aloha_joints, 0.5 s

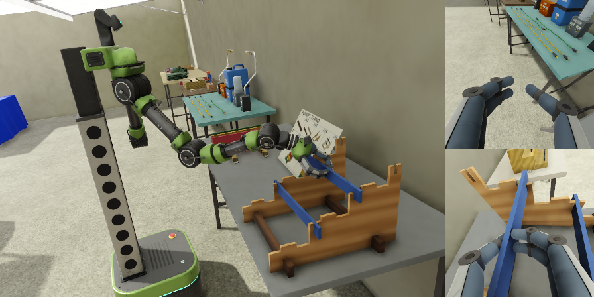R joints 48 37 75 20 -43 106, 593 -816 210, 21 -76 -61, -97 -10 -21, 2, tips 0 -23 146, 12 -4 135, -12 -4 134. L joints 82 6 137 59 -99 79, 281 647 272, 44 69 -57, 85 -53 0, 19, tips 0 18 146, 12 -18 146, -12 -17 147. Torso joints 518. Base. Camera -17 -1588 692, 30 89 -35, 93 -36 -12
[1.433, 0.097, 2.393, 1.028, -1.733, 1.378, 0.15, 0.000, 0.018, 0.146, 0.012, -0.018, 0.146, -0.012, -0.017, 0.147, 0.830, 0.639, 1.306, 0.345, -0.753, 1.855, 0.01, 0.000, -0.023, 0.146, 0.012, -0.004, 0.135, -0.012, -0.004, 0.134, 0.518, 0.000, 0.000, 0.000]

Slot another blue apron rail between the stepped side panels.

[1.432, 0.098, 2.394, 1.027, -1.733, 1.380, 0.15, 0.000, 0.018, 0.146, 0.012, -0.018, 0.146, -0.012, -0.017, 0.147, 0.838, 0.629, 1.309, 0.383, -0.723, 1.840, 0.00, 0.000, 0.006, 0.133, 0.012, -0.020, 0.122, -0.012, -0.019, 0.122, 0.518, 0.000, 0.000, 0.000]
